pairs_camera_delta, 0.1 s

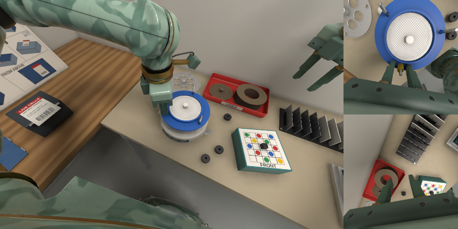R 379 -96 356, -1 56 83, 26 80 -54, 42. L -24 -25 390, 4 54 84, 12 84 -54, 30. Base. Head 17 56. Camera 407, 0 -56 -83

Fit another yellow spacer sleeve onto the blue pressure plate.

R: position x=+0 y=+0 z=+0 | L: position x=+0 y=-16 z=-25 rotation rx=+0.1 ry=+0.1 rz=+0.0 | base forward=+0 left=+0 turn_left=+0.0
